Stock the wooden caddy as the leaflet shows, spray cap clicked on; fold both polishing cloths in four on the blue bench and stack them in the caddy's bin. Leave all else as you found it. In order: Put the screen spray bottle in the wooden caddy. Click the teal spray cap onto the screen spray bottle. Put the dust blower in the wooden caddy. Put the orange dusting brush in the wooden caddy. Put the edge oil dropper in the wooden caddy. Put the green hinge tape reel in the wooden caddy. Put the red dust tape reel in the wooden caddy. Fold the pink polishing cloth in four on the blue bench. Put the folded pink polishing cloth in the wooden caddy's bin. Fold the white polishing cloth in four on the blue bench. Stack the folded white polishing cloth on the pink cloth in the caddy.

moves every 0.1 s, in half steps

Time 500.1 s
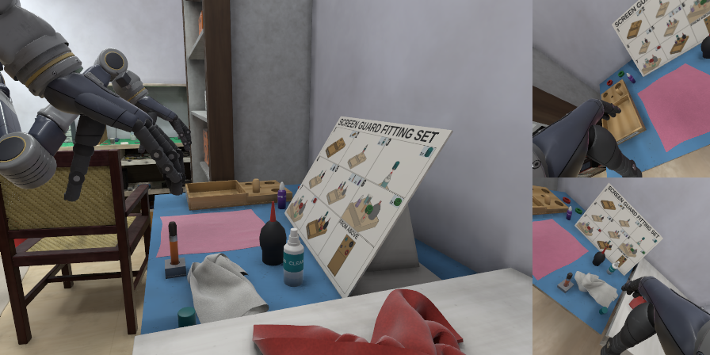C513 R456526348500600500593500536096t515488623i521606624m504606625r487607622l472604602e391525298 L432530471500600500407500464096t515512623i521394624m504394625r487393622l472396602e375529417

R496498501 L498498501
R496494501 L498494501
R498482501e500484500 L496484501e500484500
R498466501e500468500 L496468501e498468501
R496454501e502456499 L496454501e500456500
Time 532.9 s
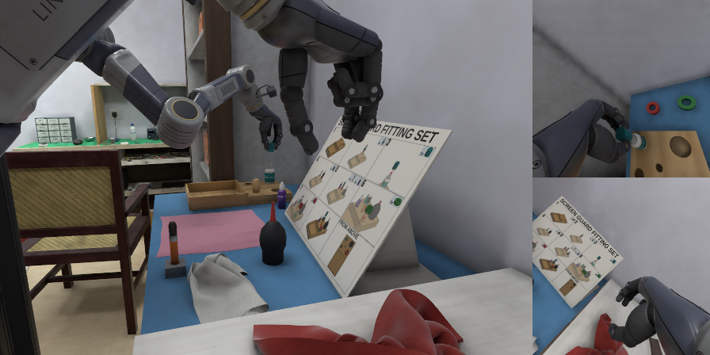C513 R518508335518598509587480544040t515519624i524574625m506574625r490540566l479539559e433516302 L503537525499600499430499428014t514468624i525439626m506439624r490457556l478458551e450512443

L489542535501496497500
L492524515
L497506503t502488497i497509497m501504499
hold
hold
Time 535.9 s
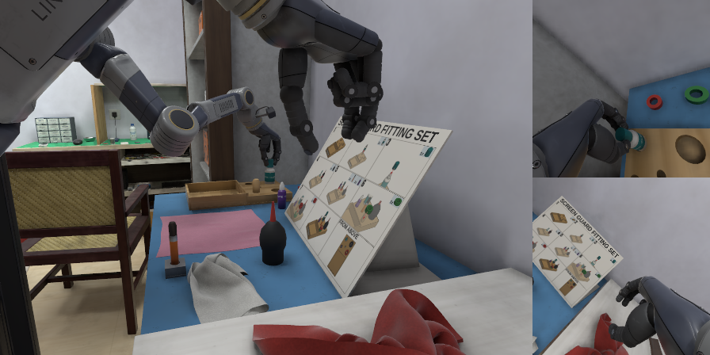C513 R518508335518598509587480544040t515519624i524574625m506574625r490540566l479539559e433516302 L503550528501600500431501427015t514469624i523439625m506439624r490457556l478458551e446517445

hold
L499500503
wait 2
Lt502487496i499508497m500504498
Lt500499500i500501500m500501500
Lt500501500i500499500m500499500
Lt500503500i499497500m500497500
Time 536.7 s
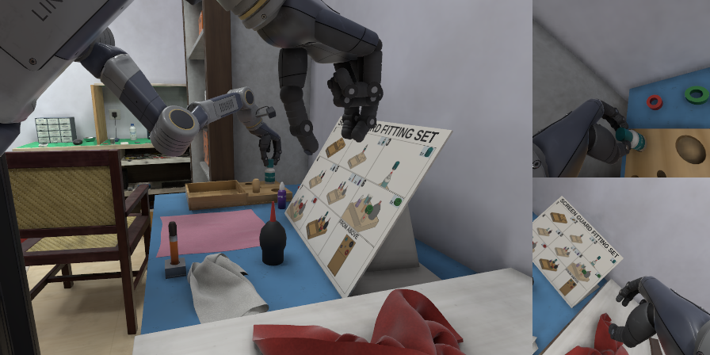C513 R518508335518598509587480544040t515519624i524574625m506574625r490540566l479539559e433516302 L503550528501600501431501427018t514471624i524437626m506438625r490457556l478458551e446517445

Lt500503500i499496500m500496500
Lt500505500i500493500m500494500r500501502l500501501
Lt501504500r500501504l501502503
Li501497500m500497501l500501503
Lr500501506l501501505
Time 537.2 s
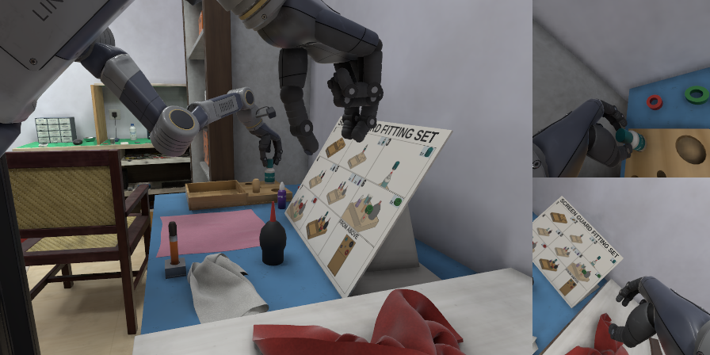C513 R518508335518598509587480544040t515519624i524574625m506574625r490540566l479539559e433516302 L503550528501600500431501427030t515476624i524430626m506431625r490459560l478460554e446517445

hold
L497492497t500507500i500493500m500492500r500500504l500500503
L496476487499502503500t500515500i500485500m500484500r500500502l500500502
L495464461t500516500i500484500m500483500r500500502
L497464423500504500500
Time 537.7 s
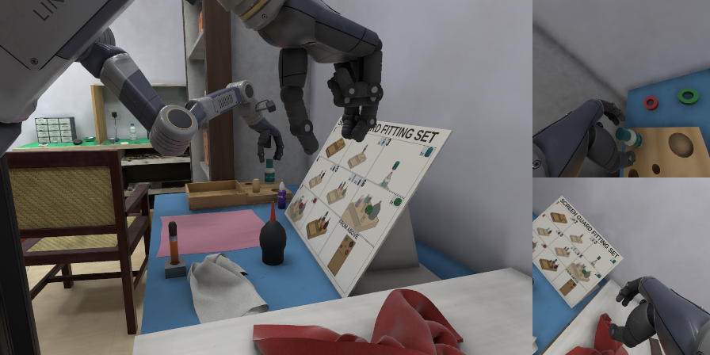C513 R518508336518598509587480544040t515519624i524574625m506574625r490540566l479539559e433516302 L503545521500600500430500428060t515490624i524416626m507415626r490459565l478460558e446517442

L497470391500504500500l500500501e465510434
L496478381498504501500e456510431
L497484379498506501500l500501501e449512437
L499486378e447512444
L500490380498504501500e447510448
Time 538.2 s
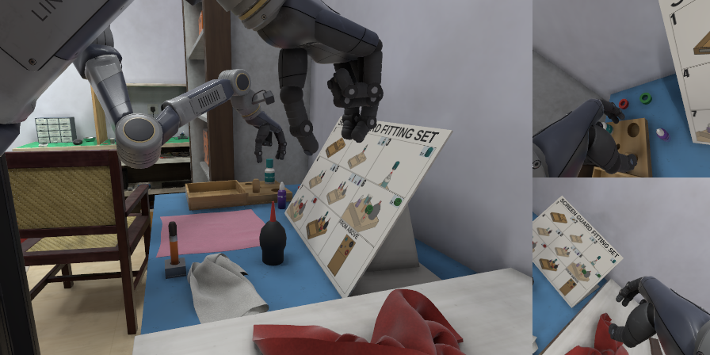C513 R518508335518598509587480544040t515519624i524574625m506574625r490540566l479539559e433516302 L503540488500600500427500431065t515493624i524413626m507413625r490459566l478461560e432520425

L497490379498506501500e447504455
L497492379e448502458
L499494378501504502500e452500463
L499494378501506502500e458496468
L499494378498506501500e463492470
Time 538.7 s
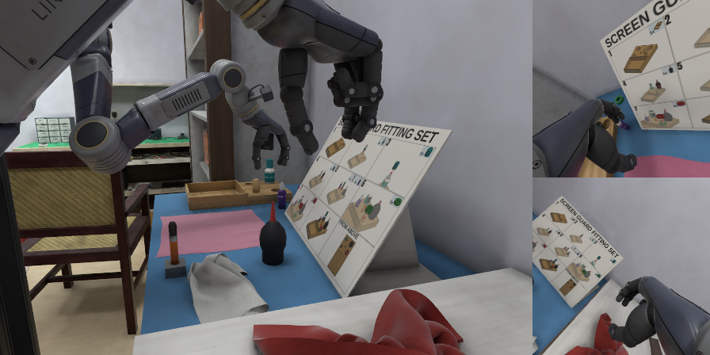C513 R518508335518598509587480544040t515519624i524574625m506574625r490540566l479539559e433516302 L503538454500600501424500435065t515493624i524413626m507413625r490459566l478461560e418521414

L499494378498506501500e467490471
L497496379498506501500e473488471
L498498380e478486472
L500498380500504500500e483482474
L500500380500506500500e487478475
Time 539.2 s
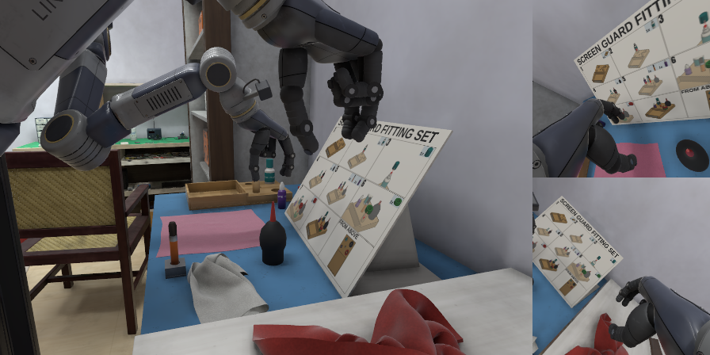C513 R518508335518598509587480544040t515519624i524574625m506574625r490540566l479539559e433516302 L503537420500600501421500438065t515493624i524413626m507413625r490459566l478461560e410518406

L498506382498506501500e492476475
L497510398498504501500
L496514425500504500500
L498514456
L498508482
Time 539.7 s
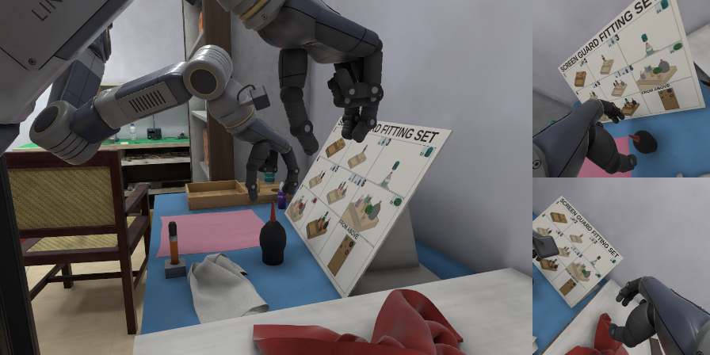C513 R518508335518598509587480544040t515519624i524574625m506574625r490540566l479539559e433516302 L503541398499600501419500441065t515493624i524413626m507413625r490459566l478461560e409514402

hold
hold
hold
L499516503
L499536503
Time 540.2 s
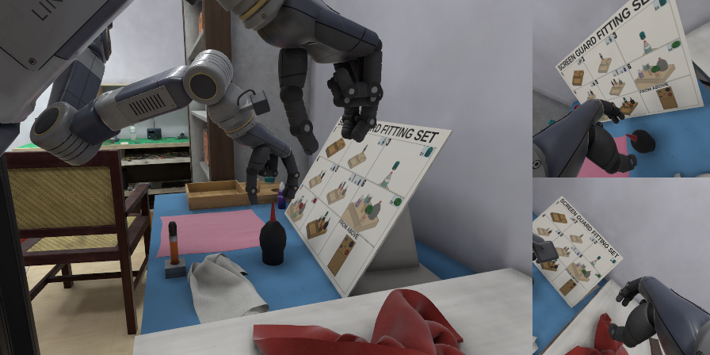C513 R518508335518598509587480544040t515519624i524574625m506574625r490540566l479539559e433516302 L503543398499600500419500441065t515493624i524413626m507413625r490459566l478461560e408514403

L499550503
L499556503
L501556502e494514513
L498556501e495512510
L498548501e497510509
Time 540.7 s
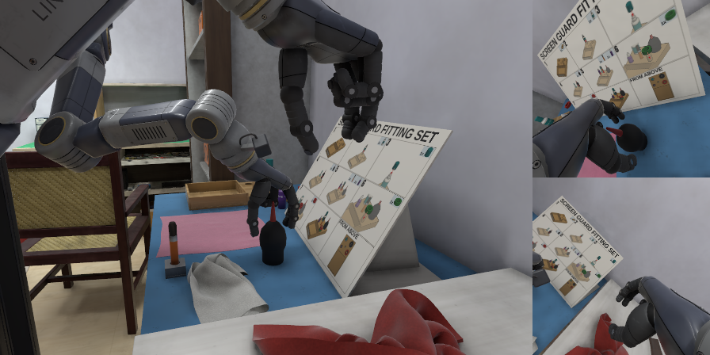C513 R518508335518598509587480544040t515519624i524574625m506574625r490540566l479539559e433516302 L503559398499600501419500441065t515493624i524413626m507413625r490459566l478461560e407519407

L499536503
L499520503
hold
hold
Lt500495500i500503500m500504500
Lt500488500i500511500m500512500
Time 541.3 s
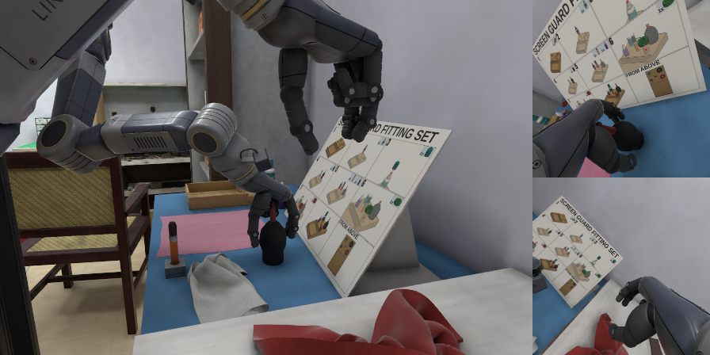C513 R518508335518598509587480544040t515519624i524574625m506574625r490540566l479539559e433516302 L503563398499600500419500441064t515492624i524414626m507414626r490459566l478461560e407520408

hold
L498498501t500496500i500504500m500505500
Lt500498500i500502499m500502499
Lt501489499i499505499m500505498r500500498l501499498
Lt501480496i499510498m499510497r500500497
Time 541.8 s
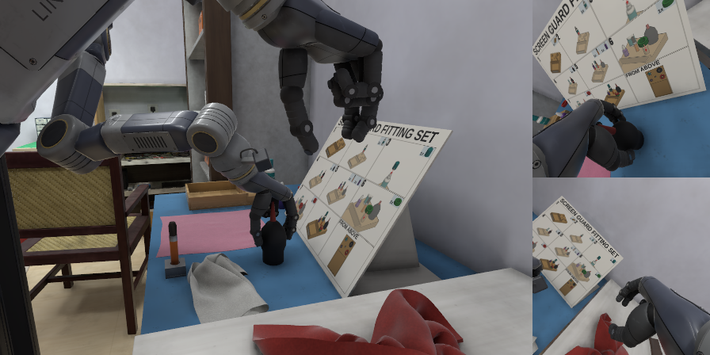C513 R518508335518598509587480544040t515519624i524574625m506574625r490540566l479539559e433516302 L503563398499600500419500441047t515485624i524423625m507423625r490459565l478461559e407520408

Lt502477495i499510498m499510497l501499497
Lt502477495i499512498m500512497r500500497
Lr500500497l500500498
Lt501481496m500511498l500500498
Lt501484497i499509499m500509499r500500497l500500498
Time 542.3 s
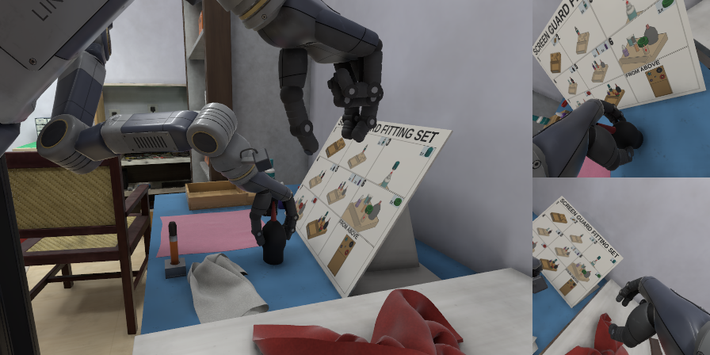C513 R518508335518598509587480544040t515519624i524574625m506574625r490540566l479539559e433516302 L503563398499600500419500441041t515481624i524425625m506426625r490459560l479460555e407520408

Lt501486498i499507499m500507499l500499498
L497494503t501490499i499505500m500505499r500499497l500499498
L492476509t500492499i500504500m499503499l500499498
L484456522t500495500i500503500l500499498
L470450556t500496500i500502500m500502500r499499499
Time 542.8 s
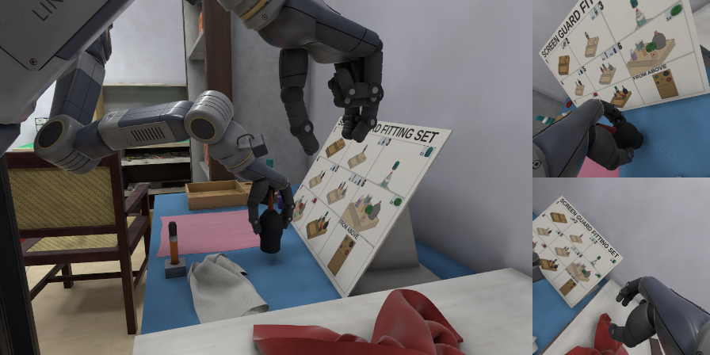C513 R518508335518598509587480544040t515519624i524574625m506574625r490540566l479539559e433516302 L501556402500600500419500441043t515483624i524425626m506425625r490458557l478459552e406520408

L460456589t500497500i500501500m500501500r500499501l500500501
L463464610t500497500r500500502l501501502e472528530
L469472616500502500500t500498500i500501500m500501500r500501503l501501503e483524531
L478476617r500501503e496522531
L487478618500500500500t501496499l500501502e508518529
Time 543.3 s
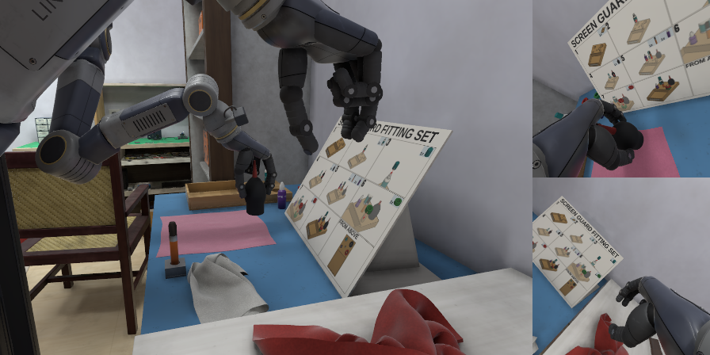C513 R518508335518598509587480544040t515519624i524574625m506574625r490540566l479539559e433516302 L493548433500600500419500442045t514484625i524424626m506424626r490459560l479460555e400528417

L494480620t501493499i499503499m500503499e520512523
L498482621i499504499m500504499e532506519
L507486620t500491499i499505499m500505499r500499499l500499499e545500514
L513488620t501489499i500506500m500506499r500499497l501499498e559494512
L519488620t501488498i500506499e570488512
